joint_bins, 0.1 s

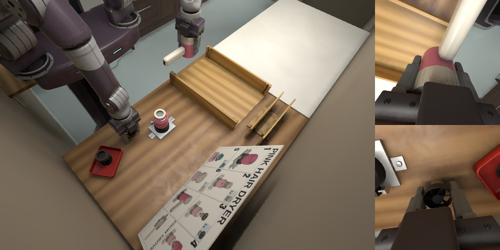R joints -18 33 32 103 -1 12 18, 379 -88 882, 0 0 -100, 0 -100 0, 46. L joints 19 3 22 120 -1 35 -97, 334 284 1054, 0 1 -100, -98 -19 0, 58. Torso joints 771. Base. Camera 752 -204 1551, -31 39 -87, 73 68 5

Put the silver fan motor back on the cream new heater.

128 128 128 128 128 128 128 84 128 128 128 128 128 128 128 131 128 128 128 128
